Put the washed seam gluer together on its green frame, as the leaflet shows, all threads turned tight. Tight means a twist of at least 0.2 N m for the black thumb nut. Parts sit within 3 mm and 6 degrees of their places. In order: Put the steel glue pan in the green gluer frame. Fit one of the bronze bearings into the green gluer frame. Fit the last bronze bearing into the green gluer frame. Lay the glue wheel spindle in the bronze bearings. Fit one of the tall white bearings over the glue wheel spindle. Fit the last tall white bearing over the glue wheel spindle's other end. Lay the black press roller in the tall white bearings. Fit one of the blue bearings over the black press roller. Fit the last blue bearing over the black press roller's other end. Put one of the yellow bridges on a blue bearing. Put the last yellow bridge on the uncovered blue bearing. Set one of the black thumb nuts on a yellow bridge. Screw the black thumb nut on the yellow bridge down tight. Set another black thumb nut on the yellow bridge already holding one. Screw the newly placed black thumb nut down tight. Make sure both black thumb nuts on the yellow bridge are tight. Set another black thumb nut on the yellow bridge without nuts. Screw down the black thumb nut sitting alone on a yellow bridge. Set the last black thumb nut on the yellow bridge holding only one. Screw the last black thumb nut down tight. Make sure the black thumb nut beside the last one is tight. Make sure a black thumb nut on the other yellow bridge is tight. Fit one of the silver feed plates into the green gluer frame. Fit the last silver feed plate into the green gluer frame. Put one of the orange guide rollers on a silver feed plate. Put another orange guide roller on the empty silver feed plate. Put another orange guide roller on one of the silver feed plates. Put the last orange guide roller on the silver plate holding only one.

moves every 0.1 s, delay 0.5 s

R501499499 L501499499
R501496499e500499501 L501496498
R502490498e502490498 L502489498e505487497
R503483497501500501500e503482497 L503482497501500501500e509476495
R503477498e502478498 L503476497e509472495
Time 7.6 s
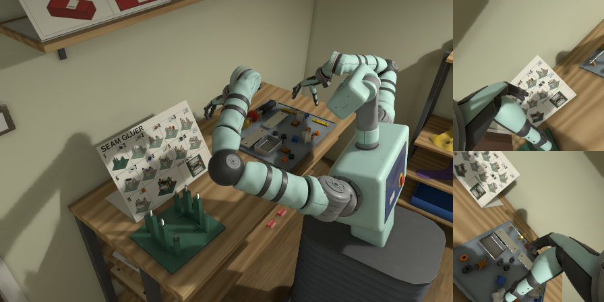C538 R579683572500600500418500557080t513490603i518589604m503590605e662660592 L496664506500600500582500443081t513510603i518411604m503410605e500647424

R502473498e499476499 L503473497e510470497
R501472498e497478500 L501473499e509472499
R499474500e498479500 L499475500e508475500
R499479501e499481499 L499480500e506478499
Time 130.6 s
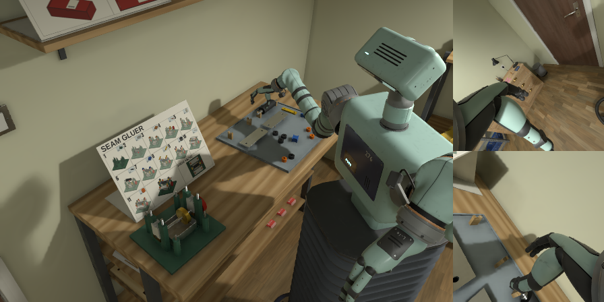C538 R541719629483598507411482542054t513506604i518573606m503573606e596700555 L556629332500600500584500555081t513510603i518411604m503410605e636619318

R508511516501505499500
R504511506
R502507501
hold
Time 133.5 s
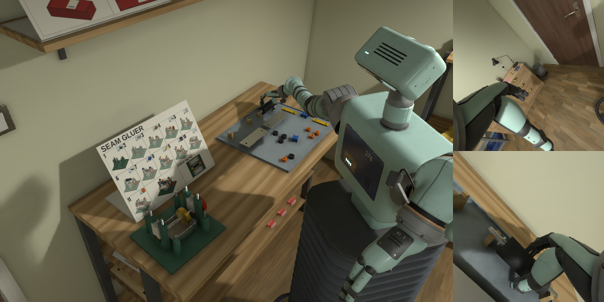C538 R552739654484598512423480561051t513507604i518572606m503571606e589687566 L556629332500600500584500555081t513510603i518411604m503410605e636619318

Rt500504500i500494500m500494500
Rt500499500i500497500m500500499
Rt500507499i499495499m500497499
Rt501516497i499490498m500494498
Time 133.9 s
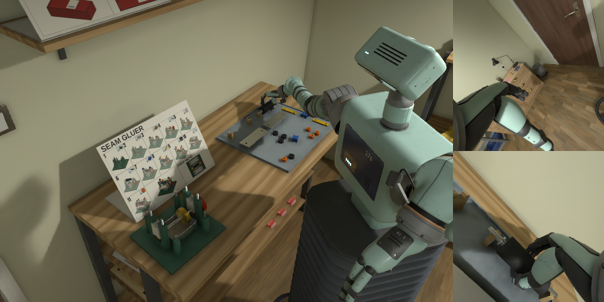C538 R552739654484598512423480561039t513513604i518566606m503565606e589687566 L556629332500600500584500555081t513510603i518411604m503410605e636619318

R501498499t502523494i499486496m500491497
hold
Rt502522494i500485496m500490497
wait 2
R501489499
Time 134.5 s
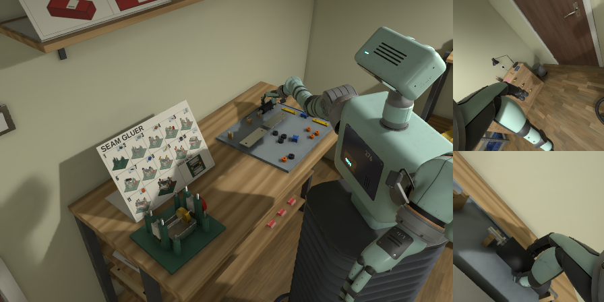C538 R552739654484598512423480561033t513516604i517562605m503562605e589687566 L556629333500600500584500555081t513510603i518411604m503410605e636619318

R500480499
R499470496
R496463491
R490464478
R484469464500500499500e506528478
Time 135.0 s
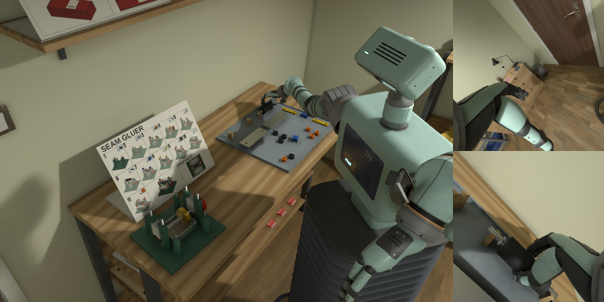C538 R552738654484598512423480561032t513516604i518561605m503562605e590687566 L555629333500600500584500555081t513510603i518411604m503410605e636619318

R479479455499500499500
R477486452
R476489451499500499500
R476490451498500499500e495519476
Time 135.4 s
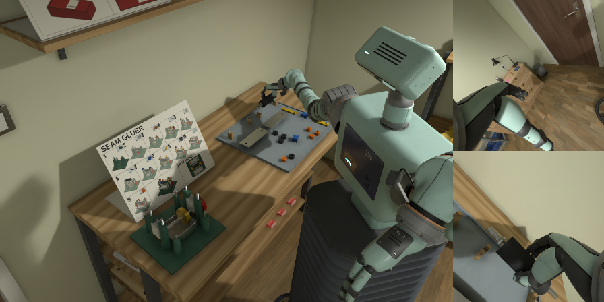C538 R550724650484598513423480561032t513516604i518561605m503561605e594693562 L556629333500600500584500555081t513510603i518411604m503410605e636619318

R477490451498500499500e492517477
R477490452498500499500e492515478
R476490452
R476490451498500499500
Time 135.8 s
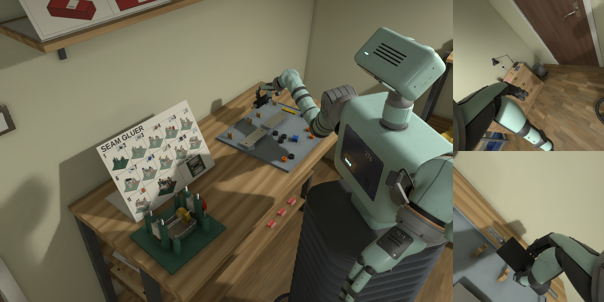C538 R541718629486598512423482562032t513516604i518561605m503561605e595705550 L555629332500600500584500555081t513510603i518411604m503410605e636619318

R476490451
R476490452498500499500e482510479
R476489452e478509478
R477489452498500499500
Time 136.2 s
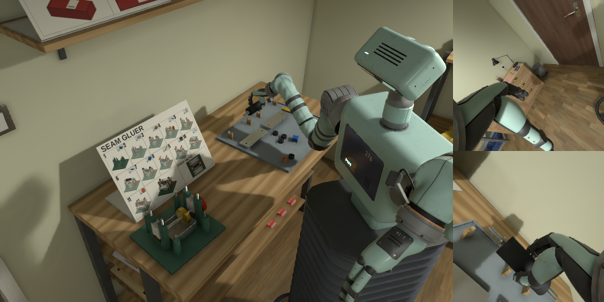C538 R530714608488599511424484562032t513516604i518561605m503561605e591712540 L555629332500600500584500555081t513510603i518411604m503410605e636619318

R477490451
R476490451499500499500t500522494m501492498
R476490452498500498500e476502480
R476489452e484500491
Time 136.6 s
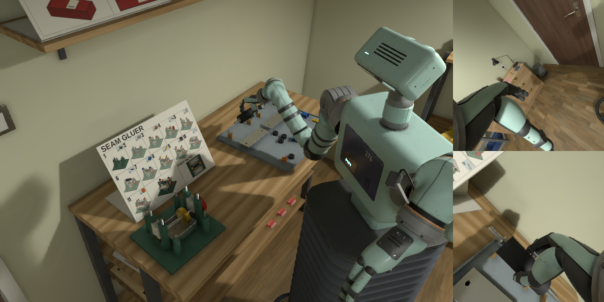C538 R521711589489599509424486563032t513516604i518561605m503561605e587715533 L555629332500600500584500555081t513510603i518411604m503410605e636619318

R477490452e485499494
R478490453498500499500e481498491
R477490452e475497482
R477490452498500499500e472496472
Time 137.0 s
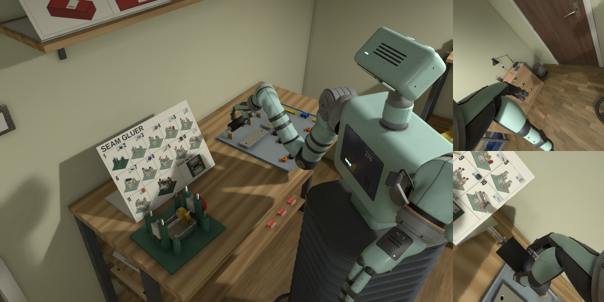C538 R510707565491599508424488564032t512516604i518561605m504562605e575718521 L555629332500600500584500555081t513510603i518411604m503410605e636619318

R477491452
R477492452499500499500
R478493452498500498500
R478493453t503522494
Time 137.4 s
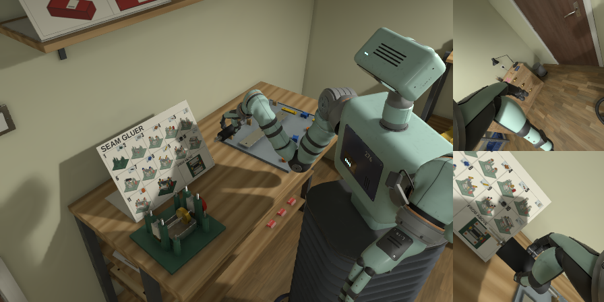C538 R500703543493600506424490565032t512516604i518561605m504562605e567717516 L555629332500600500584500555081t513510603i518411604m503410605e636619318

R478493453e482490474
R478494453499500499500e483489476
R478495453498500499500
R478496453498500499500e485486478
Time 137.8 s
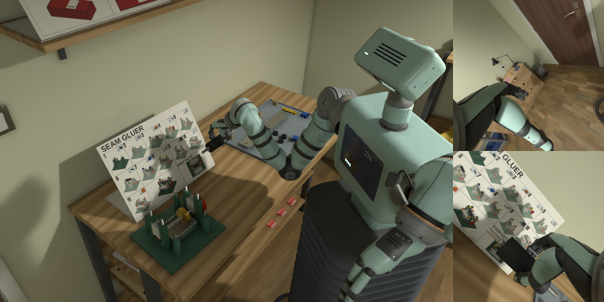C538 R489701522495600505425493565032t512516604i518561605m504562605e556715501 L555629332500600500584500555081t513510603i518411604m503410605e636619318

R478497452e483486484
R478497453498500500500e482485488
R478498453498500499500e481482488
R478498454498500499500e481479487
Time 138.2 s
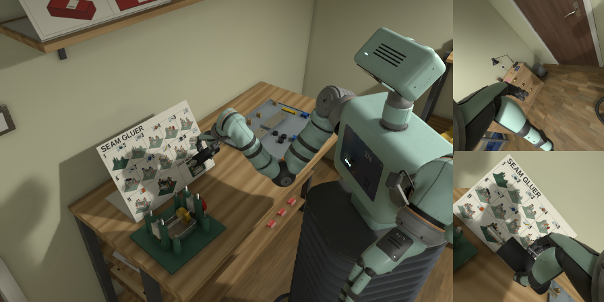C538 R480699503497600504425495566032t513516604i518561605m504562605e550711492 L555629332500600500584500555081t513510603i518411604m503410605e636619318

R479499457e482479488
R481501460498500500500e483480488
R485505467e487484490
R488508476498500500500e491488494
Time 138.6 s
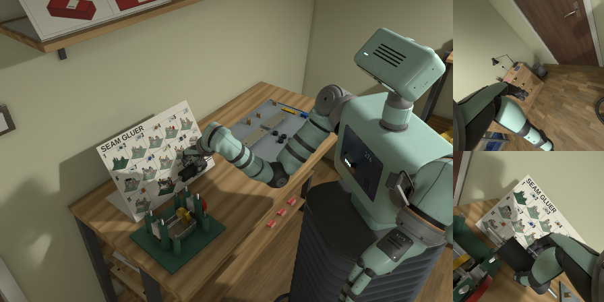C538 R469698478499600502425498566032t513516604i518561605m504562605e540702482 L555629332500600500584500555081t513510603i518411604m503410605e636619318

R493510487e495493499
R498510495e498499502
R500505500499500500500
hold
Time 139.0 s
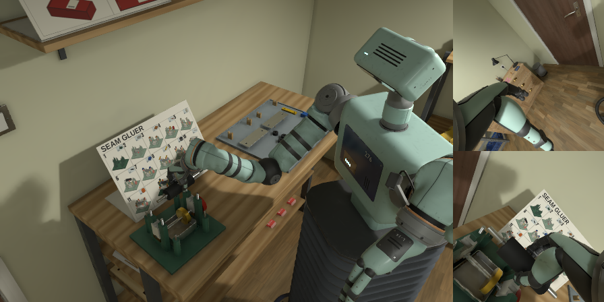C538 R461699461500600501425499567032t513516604i518561605m504562605e535695478 L555629332500600500584500555081t513510603i518411604m503410605e636619318

hold
R501498501
hold
hold
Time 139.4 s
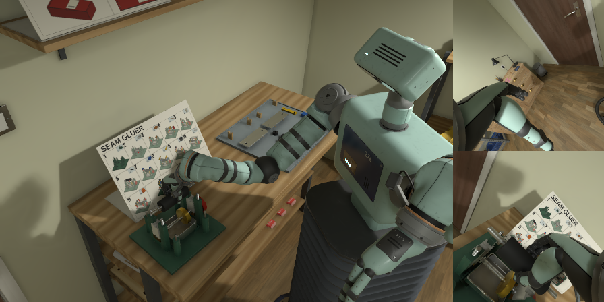C538 R458704455500600500426500567032t513516604i518561605m504562605e532693476 L555629332500600500584500555081t513510603i518411604m503410605e636619318

hold
R502498503
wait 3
R501503501
R501510501501501499500
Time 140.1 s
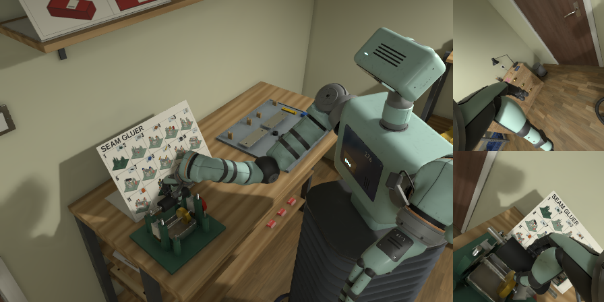C538 R458704456500600500426500567032t513516604i518561605m504562605e533693476 L555629332500600500584500555081t513510603i518411604m503410605e636619318

R502515501
R502516502
R501514502
R501510501
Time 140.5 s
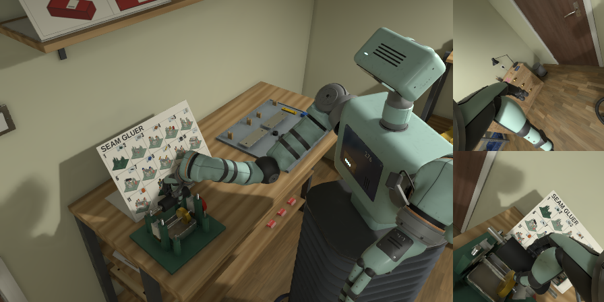C538 R458705456500600500426500567032t513516604i518561605m504562605e533693477 L555629332500600500584500555081t513510603i518411604m503410605e636619318

R501505501
hold
hold
hold
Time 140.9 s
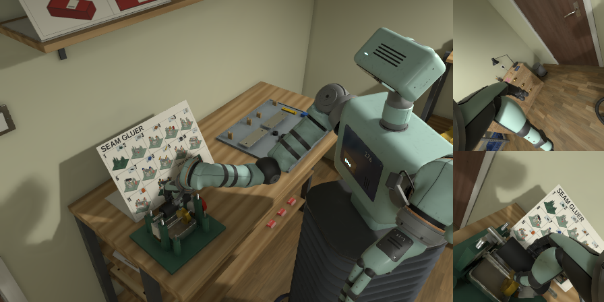C538 R458713456501600501426500567032t513516604i518561605m504562605e534695478 L555629332500600500584500555081t513510603i518411604m503410605e636619318

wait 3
R501499501
R500501500
R500502500
R501502501
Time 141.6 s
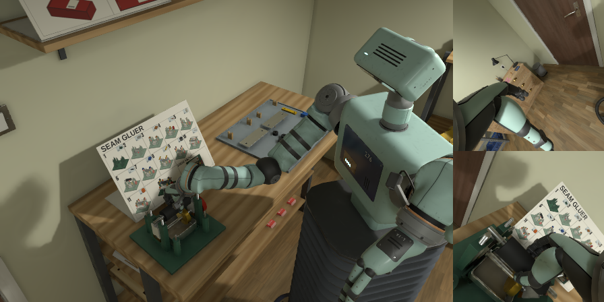C538 R458715456501600501426500567032t513516604i518561605m504562605e534696479 L555629332500600500584500555081t513510603i518411604m503410605e636619318

R501503501
R501502501
R501502502
R501503501
R501502501
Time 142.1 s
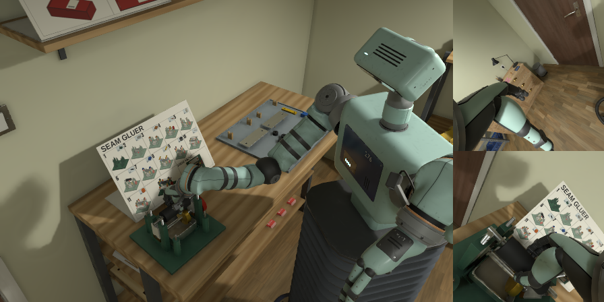C538 R458716456501600501426500567032t513516604i518561605m504562605e534696479 L555629332500600500584500555081t513510603i518411604m503410605e636619318

hold
hold
Rt502517496i499489498m500493498
Rt501506499i500496499m500498499
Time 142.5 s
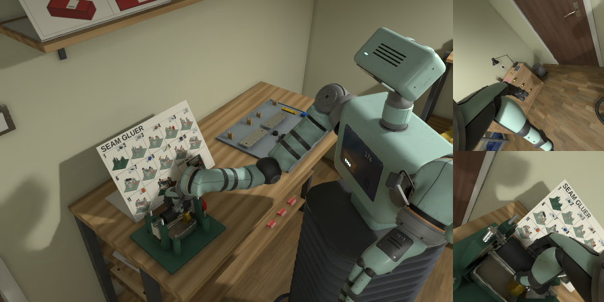C538 R458719456501600501426500567032t513516604i518561605m504562605e535696480 L555629332500600500584500555081t513510603i518411604m503410605e636619318

Rt500499500i500501500m500501500
Rt500499500i500501500m500501500
R501499501t500498500i500502500m500502500
Rt500498500i500502500m500502500
Rt500495500i500505500m500505500
Rt500493500i500508500m500507500
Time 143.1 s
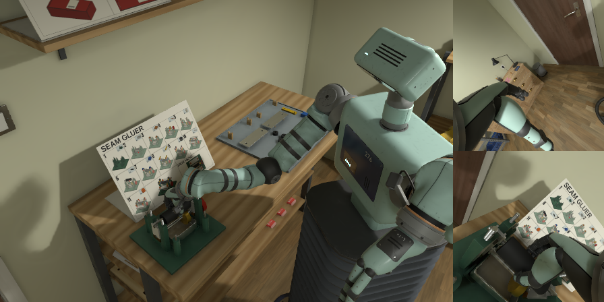C538 R458719456501600501426500567035t513515604i518562605m504563605e535696480 L555629332500600500584500555081t513510603i518411604m503410605e636619318

Ri500506500
hold
hold
hold
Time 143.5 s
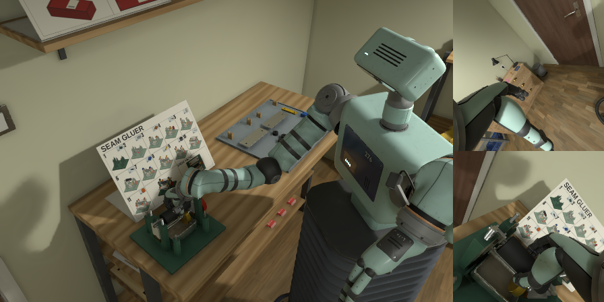C538 R458719456501600501426500567040t513512604i518565605m504566606e535697480 L555629332500600500584500555081t513510603i518411604m503410605e636619318

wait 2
R501491501
R501481502t500504500i500497500m500497500e495495498
R501471503t500506500i500495500m500495500
R501464507m500495500
R503466522500499500500t500501500i500499500m500499500
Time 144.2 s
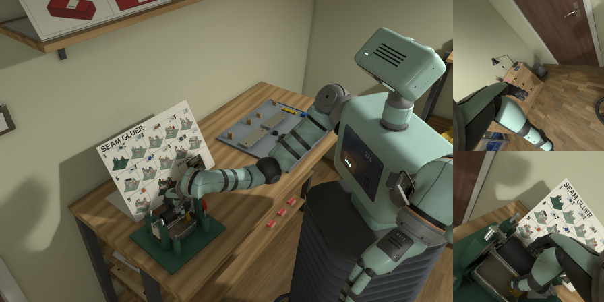C538 R458719456501600501426500567052t513507604i518571605m504571605e535697480 L555629332500600500584500555081t513510603i518411604m503410605e636619318

R504472537500498500500t500506500i499496500m500498500
R505484549501497500500t500501500i500498500m500498500e500510523
R506495554501497500500t500504500i500497500e503513532
R506499556500497500500t499500500i500499500e504513534
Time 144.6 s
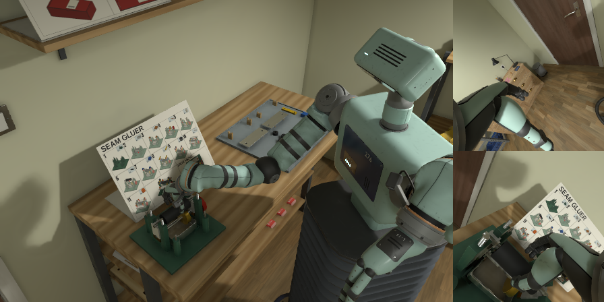C538 R458712456501600501426500567046t513510604i518569605m504569606e533695479 L555629332500600500584500555081t513510603i518411604m503410605e636619318

R506499555500497500500e505511534
R509500554500497500500t500499500i500501500e507510534
R512500553500497500500e510509535
R516501552501497500500e514510534
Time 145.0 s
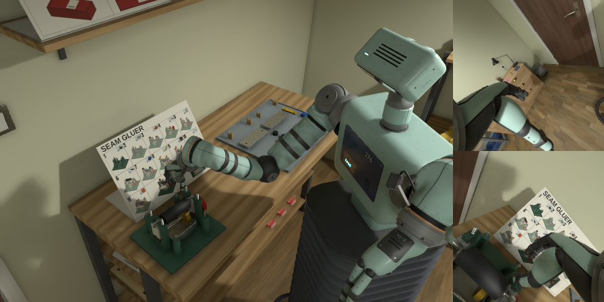C538 R460700473501600501424500565038t513514605i518565605m504565606e534698487 L555629332500600500584500555081t513510603i518411604m503410605e636619318

R520503551500497500500e517511532
R525505548500497500500e522512531
R530506546500497500500e526512529
R534507542500497499500e530512527
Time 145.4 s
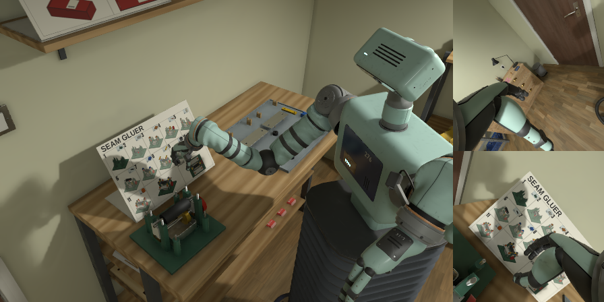C538 R462701494500600500421500561037t513514605i518564605m504565606e536702498 L555629332500600500584500555081t513510603i518411604m503410605e636619318

R537508539500497499500
R539509536500497500500
R541509533500497500500
R544510531500498499500e546507520
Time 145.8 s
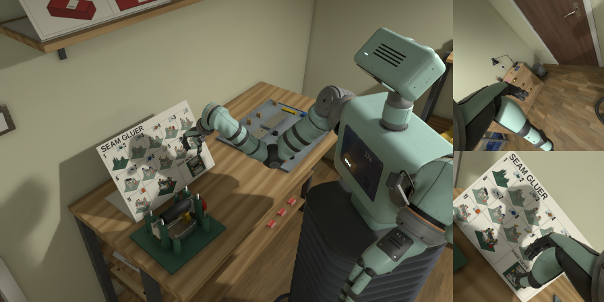C538 R471702517500600501418500557038t513514605i518565605m504565606e544707513 L555629332500600500584500555081t513510603i518411604m503410605e636619318

R545511529500498499500
R546511527500497500500
R546511527500497500500
R546511527500497499500
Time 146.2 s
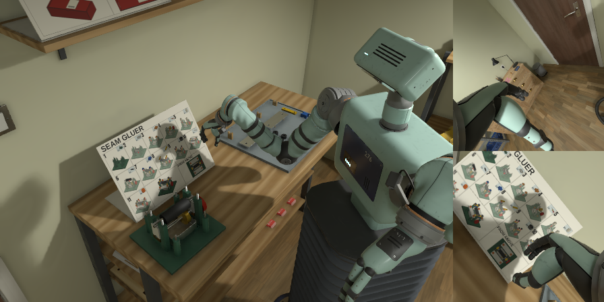C538 R489707536500600500415500552038t513514605i518565605m504565606e565714527 L555629332500600500584500555081t513510603i518411604m503410605e636619318

R546511527500497499500
R546511527500497500500
R546511527500497500500e549492491
R546511527500497500500e544491488
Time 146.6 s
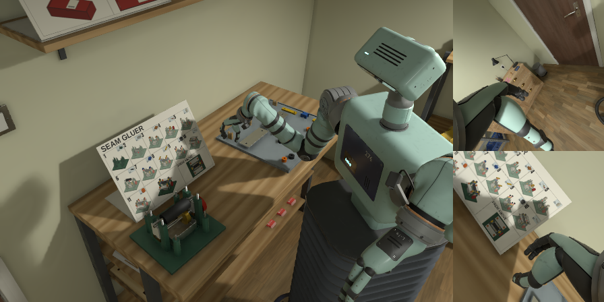C538 R509712549500600500412500548038t513514605i518565605m504565606e589715534 L555629332500600500584500555081t513510603i518411604m503410605e636619318

R545511526500497499500e542488489
R545511526500497499500e547478497
R545511527500497500500e551468502
R546512527500498500500e541472497
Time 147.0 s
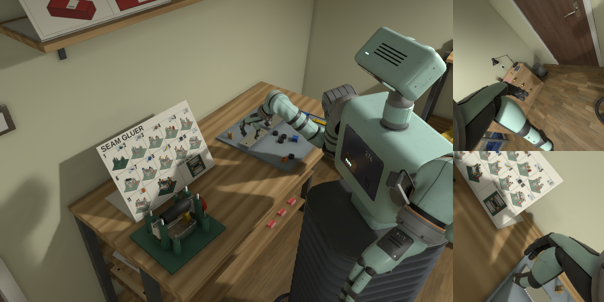C538 R529717561500600500410500544038t513514605i518565605m504565606e613712533 L556629332500600500584500555081t513510603i518411604m503410605e636619318

R545511527500498500500e527482491
R542510525500497500500e519488491
R538510523500497499500e514491493
R531510519501498499500
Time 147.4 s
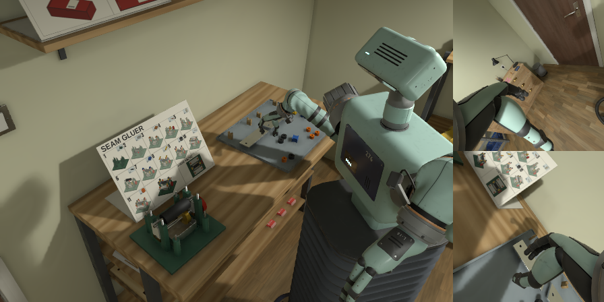C538 R550723573500600500408500539038t513514605i518565605m504565606e633702531 L556629332500600500584500555081t513510603i518411604m503410605e636619318

R524510515
R514511508500499500500
R505511502
R500507500
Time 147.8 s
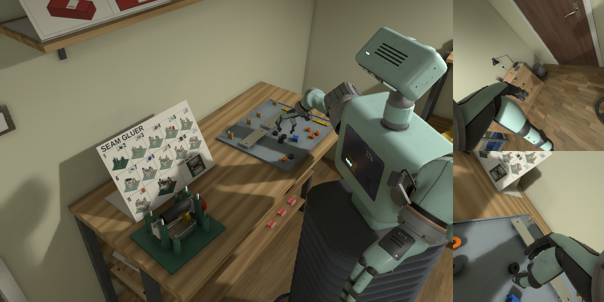C538 R569728584500600500407500536038t513514605i518565605m504565606e643696528 L556629332500600500584500555081t513510603i518411604m503410605e636619318

hold
hold
R499499500
hold
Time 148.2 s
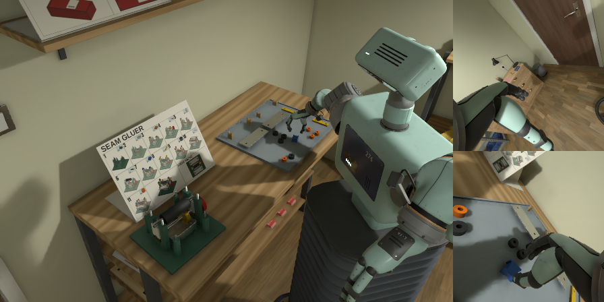C538 R578732589499600500406500534038t513514605i518565605m504565606e644695526 L556629332500600500584500555081t513510603i518411604m503410605e636619318

hold
hold
hold
R498499500
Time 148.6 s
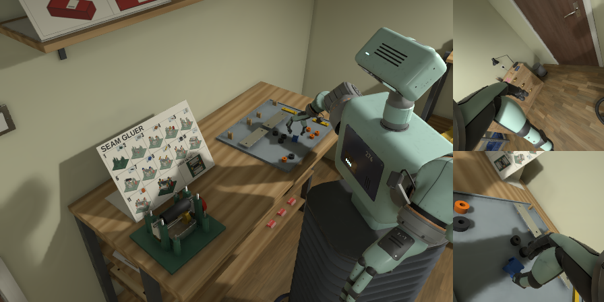C538 R579734589500600500406500534038t513514605i518565605m504565606e644696526 L556629332500600500584500555081t513510603i518411604m503410605e636619318

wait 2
R499499500
hold
R499500500
R500503500
R501507500
R500511500
R500512500
R500510500
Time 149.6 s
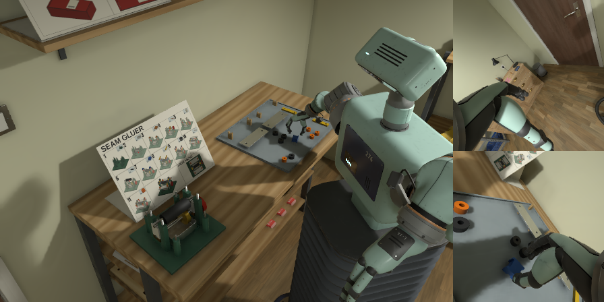C538 R578735589500600500406500534038t513514605i518565605m504565606e644696526 L556629332500600500584500555081t513510603i518411604m503410605e636619318

R499507500
R499503500
Re497503498
hold
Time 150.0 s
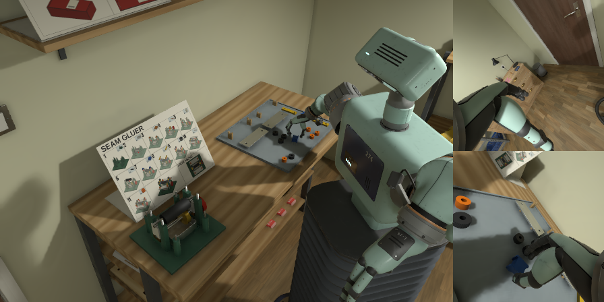C538 R578739589500600500406500534038t513514605i518565605m504565606e642698525 L556629332500600500584500555081t513510603i518411604m503410605e636619318

Rt500503500i500497500m500497500
Rt500505500i500495500m500495500
Ri500495500m500494500
Rt500505500i500495500m500494500
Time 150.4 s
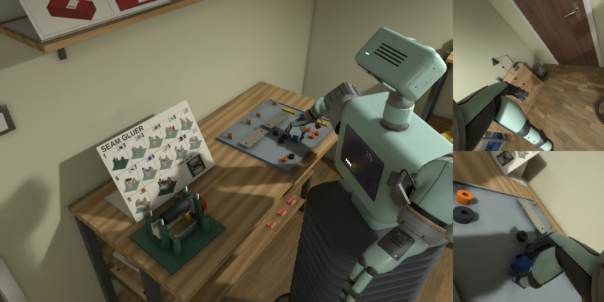C538 R578741589500600500406500534038t513514605i518565605m504565606e641699524 L556629332500600500584500555081t513510603i518411604m503410605e636619318

Rt500504500i500495500m500494500
Rt500504500i500495500m500494500
Rt500505500i500495500m500494500
Rt499500500m500500499
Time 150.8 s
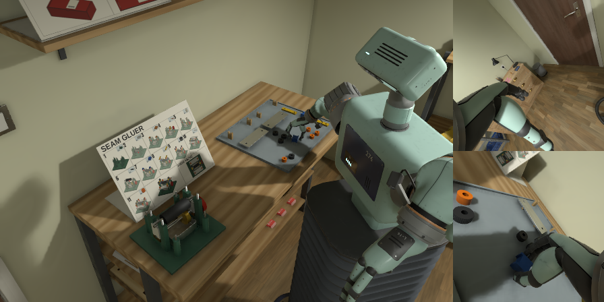C538 R578741589500600500406500534030t513518605i518561605m504560606e641699524 L556629332500600500584500555081t513510603i518411604m503410605e636619318

Rt500507498i500496498m500498498
Rt501515496i499493498m500496498
Rt502520494i499490497m500493498
hold
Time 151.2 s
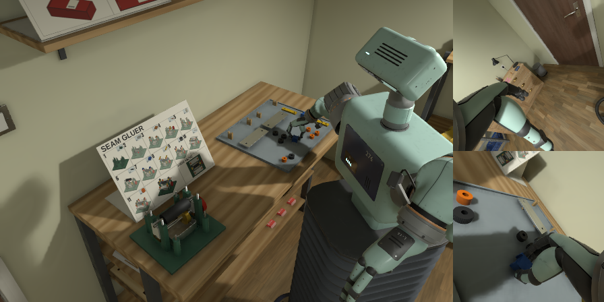C538 R578741589500600500406500534022t513520605i518556606m504555606e641699524 L556629332500600500584500555081t513510603i518411604m503410605e636619318

Ri500488496m500492497
hold
R500499500
hold
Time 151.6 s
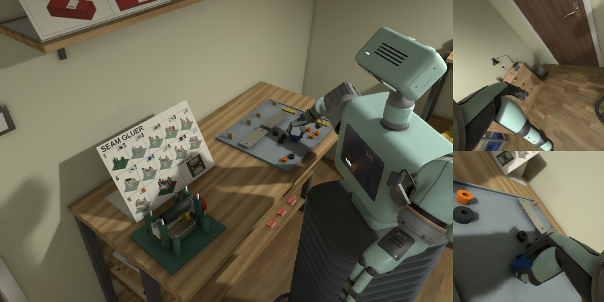C538 R578741589500600500406500534020t513522604i517555605m504555605e641699524 L556629332500600500584500555081t513510603i518411604m503410605e636619318

hold
R499491500
R499481500
R495472497
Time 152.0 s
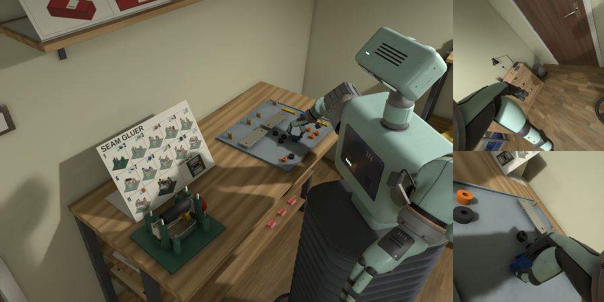C538 R578741589500600500406500534020t513522604i518554605m503554605e641699524 L556629332500600500584500555081t513510603i518411604m503410605e636619318

R488467492500498500500
R476472483500495500500e502493511
R463480474500493500500e494501511
R457484471500492500500e489503514
R456486470499491500500e486503518
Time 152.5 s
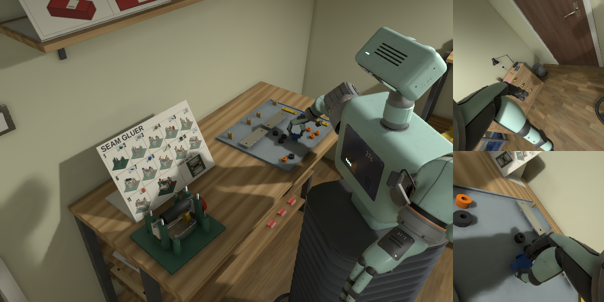C538 R578736589500600500406500534020t513522604i518554605m503554605e644696526 L556629332500600500584500555081t513510603i518411604m503410605e636619318

R457486469499491500500e482504520
R457486469499491501500e479505522
R456486470500491501500e474504525
R456486470500491500500e469504527
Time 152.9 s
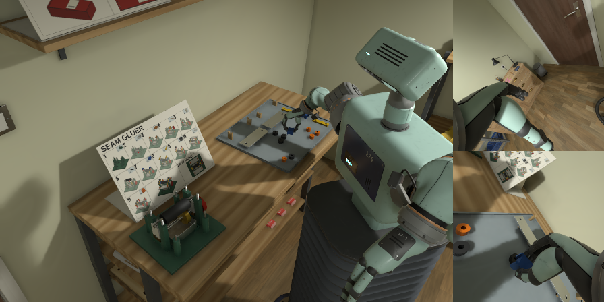C538 R566725580500600501403500526020t513522604i518554605m503554605e642695531 L556629332500600500584500555081t513510603i518411604m503410605e636619318

R457486469499491500500e465503527
R457487469499491500500e461502526
R457486470500491501500e457500524
R457485470500491501500e453498522
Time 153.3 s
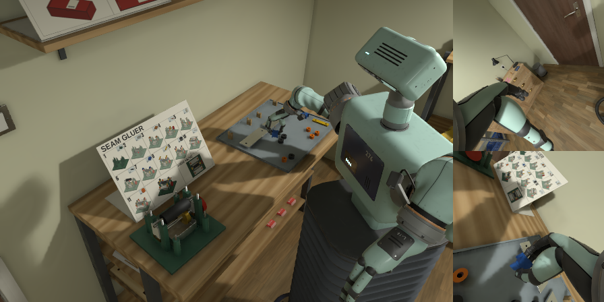C538 R549720568500600500401500514019t513522604i518554605m503554605e636696538 L556629332500600500584500555081t513510603i518411604m503410605e636619318

R457486469499491500500e450497520
R457486469499491500500e447496515
R457486469499491501500e446495511
R457486469499491501500e446493506
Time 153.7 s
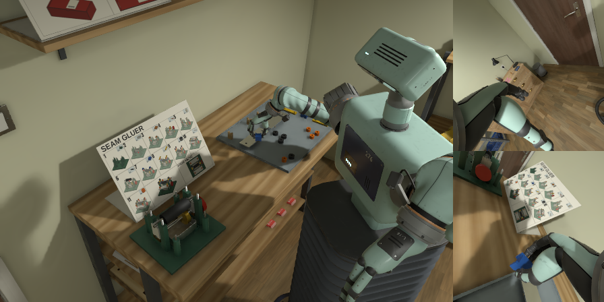C538 R527714552501600500400501499019t513522604i518554605m503554605e615697553 L556629332500600500584500555081t513510603i518411604m503410605e636619318

R457486469500491501500e445493501
R457485469500491501500e446492496
R459486467499491501500e447493490
R460486465499491501500e449493485
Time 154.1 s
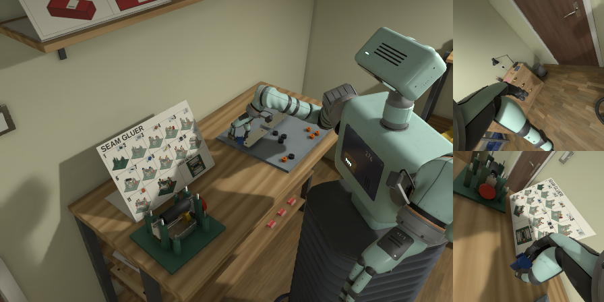C538 R508708539501600500401501485019t513522604i518554605m503554605e591695561 L556629332500600500584500555081t513510603i518411604m503410605e636619318

R462488463499491501500e451494480
R464489461499491501500e454495476
R466490458499490501500e457496472
R468491456499490501500e460496468
